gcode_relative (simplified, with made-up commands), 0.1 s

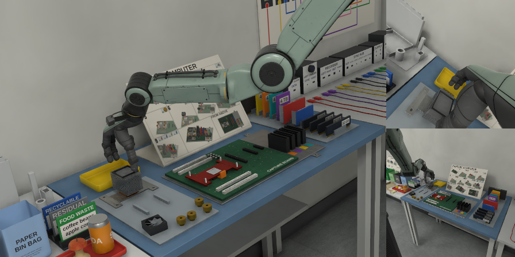R 674 375 913, 0 0 -100, 100 1 0, 92, tips 19 1 149, 31 111 150, 8 112 150, -13 48 80. Base. Camera -511 1007 1493, 74 -56 -36, -63 -76 -11

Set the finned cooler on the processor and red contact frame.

G4 P0
